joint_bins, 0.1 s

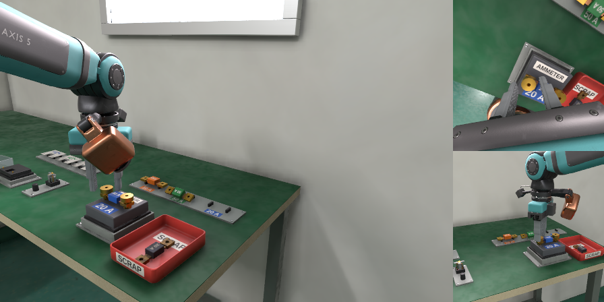R joints -1 2 106 0 73 158, 663 6 87, -1 0 -100, 39 -92 0, 39. Camera 163 -385 359, 92 24 -31, 27 -96 4

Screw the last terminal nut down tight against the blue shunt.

128 125 126 129 128 128 90
